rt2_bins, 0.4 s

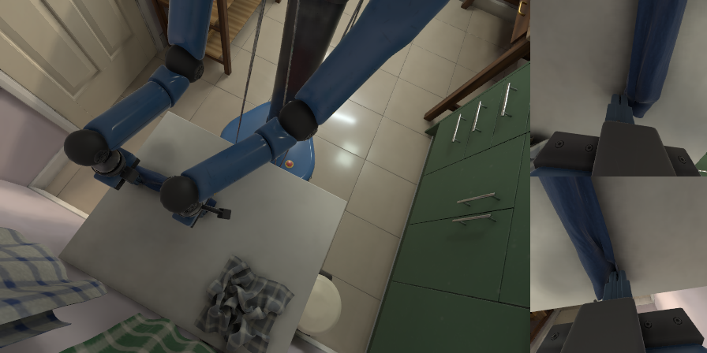R 571 -243 811, 1 0 -100, 100 0 1, 2. L 567 -27 811, 0 0 -100, -100 0 0, 1. Base. Camera 605 140 1521, -30 -6 -95, -45 89 8

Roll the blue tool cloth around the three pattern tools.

0 136 127 122 128 129 128 255 135 129 122 128 128 128 255 128 128 128
